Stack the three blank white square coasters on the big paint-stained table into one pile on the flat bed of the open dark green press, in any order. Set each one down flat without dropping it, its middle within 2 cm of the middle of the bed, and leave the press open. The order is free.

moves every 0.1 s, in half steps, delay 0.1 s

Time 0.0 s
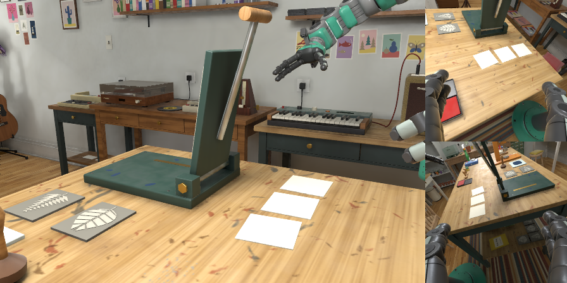C515 R568518523452543423422519559126t500425646i512574647m488574647e651454557 L564519339463559572584489553126t500575645i512426647m488426647e648457302

hold
R499508487502500499500t500502501i500498501m500498501
R495518465504498500500t500507503i500495502m500495502
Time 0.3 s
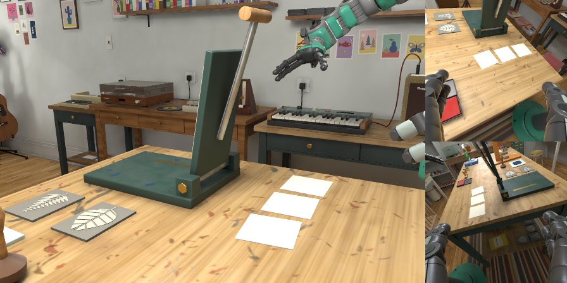C515 R568518522452543423422519559126t500425646i512574647m488574647e651454557 L564519339463559572584489553126t500575645i512426647m488426647e648457302

R492530441510496501500t500503500i500499500m500499500
R490542424514496500500t500511503i500492502m500492502
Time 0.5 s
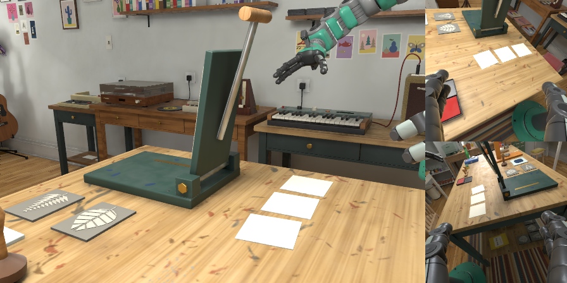C515 R567521517453545424421518559125t500429647i512571648m488571648e650454555 L564519339463559572584489553126t500575645i512426647m488426647e648457302

R490548412516496499500t500498498i500501499m500501499
R487550407519496500500t500500498i500498499m500498499
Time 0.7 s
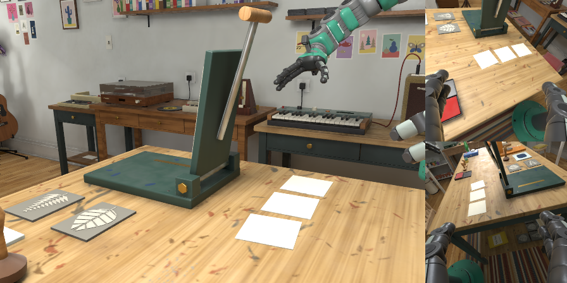C515 R566526508455549425420515558118t500433648i512568648m488568648e648454552 L564519339463559572584489553126t500575645i512426647m488426647e648457302

R487550407519496500500t500499497
R488550406519496500500t500502499i500498499m500498499
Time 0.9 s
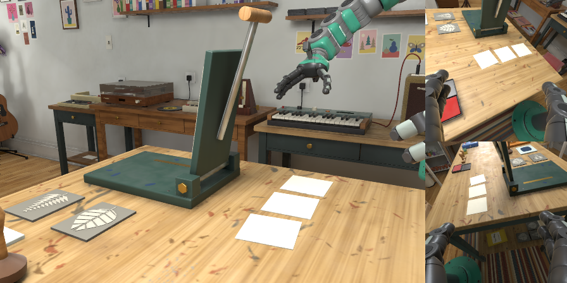C515 R565532498456554428419511558120t500431646i512568648m488568648e646455547 L564519339463559572584488553126t500575645i512426647m488426647e648457302

R488550406519496500500t500504499i500497499m500497499
R487550404519496500500t500504500i500496499m500496499
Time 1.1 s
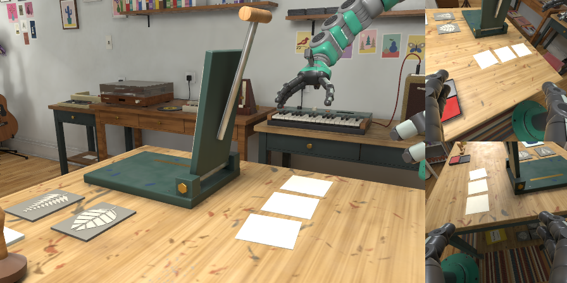C515 R564538488457558431418507557117t500433645i512567647m488567647e642455542 L564519339463559572584488553126t500575645i512426647m488426647e648457302

R487550404517496501500t500504500i500496500m500496500
R487550404517496501500i500495500m500495500
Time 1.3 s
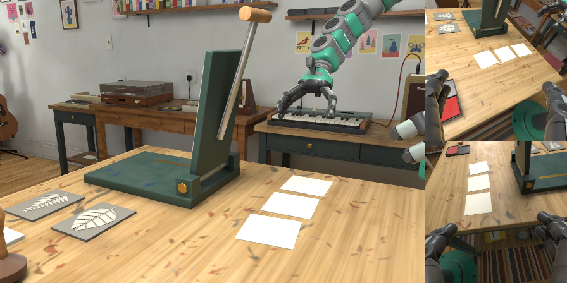C515 R562544477458562434417504555111t500436645i512564647m488564647e637456537 L564519339463559572584489553126t500575645i512426647m488426647e648457302

R487550407519496500500t500502500i500495500m500495500
R487550404519496500500t500503500i500495500m500495500
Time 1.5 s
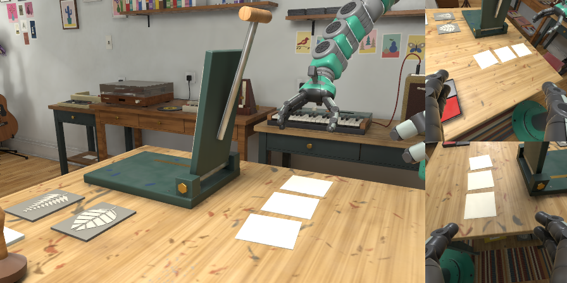C515 R561549467460566437416500554106t500437645i512561647m488561647e631458531 L564519339463559572584489553126t500575645i512426647m488426647e648457302

R488550406517496501500i500495500m500495500
R488548409517498501500t500503500i500495500m500495500
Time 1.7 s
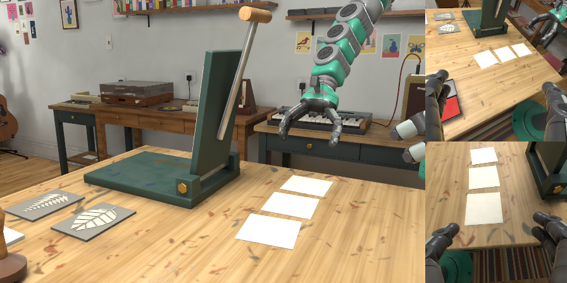C515 R559555457461570441415497552102t500439645i512558647m488558647e625459524 L564519339463559572584489553126t500575645i512426647m488426647e648457302

R487540423514498500500t500503500i500496500m500496500
R491530444511498503500t500503500
